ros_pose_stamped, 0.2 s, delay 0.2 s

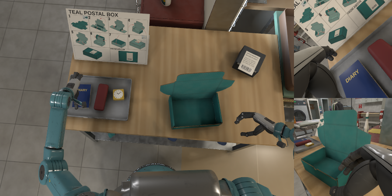R 309 -370 152, -13 70 -70, 96 26 9, 39, tips 15 20 124, 21 74 125, 4 74 125. L 561 349 69, -1 0 -100, -99 11 1, 96, tips 14 35 108, 21 -129 108, 4 -128 110. Base. Camera 126 60 1249, 31 -3 -95, -8 -100 0
right_pose: {position: {x: 0.3086, y: -0.3696, z: 0.1520}, orientation: {x: -0.547, y: -0.743, z: -0.264, w: 0.280}}
right_gripper: {position: 0.0390}
right_thumb: {thumb_x: 0.0151, thumb_y: 0.0197, thumb_z: 0.1241}
right_index: {index_x: 0.0213, index_y: 0.0735, index_z: 0.1254}
right_middle: {middle_x: 0.0041, middle_y: 0.0738, middle_z: 0.1251}
left_pose: {position: {x: 0.5607, y: 0.3491, z: 0.0686}, orientation: {x: 0.667, y: -0.745, z: -0.002, w: 0.002}}
left_gripper: {position: 0.0960}
left_thumb: {thumb_x: 0.0138, thumb_y: 0.0349, thumb_z: 0.1084}
left_index: {index_x: 0.0213, index_y: -0.1286, index_z: 0.1084}
left_middle: {middle_x: 0.0041, middle_y: -0.1278, middle_z: 0.1104}
base: {forward: 0.0000, left: 0.0000, turn_left: 0.000}

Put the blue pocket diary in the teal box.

right_gripper: {position: 0.0394}
right_thumb: {thumb_x: 0.0150, thumb_y: 0.0198, thumb_z: 0.1241}
right_index: {index_x: 0.0213, index_y: 0.0742, index_z: 0.1253}
right_middle: {middle_x: 0.0041, middle_y: 0.0742, middle_z: 0.1250}
left_pose: {position: {x: 0.5619, y: 0.3501, z: 0.0494}, orientation: {x: 0.667, y: -0.745, z: -0.002, w: 0.002}}
left_thumb: {thumb_x: 0.0147, thumb_y: 0.0278, thumb_z: 0.1121}
left_index: {index_x: 0.0213, index_y: -0.1222, index_z: 0.1119}
left_middle: {middle_x: 0.0041, middle_y: -0.1255, middle_z: 0.1109}
base: {forward: -0.0001, left: -0.0001, turn_left: 0.000}
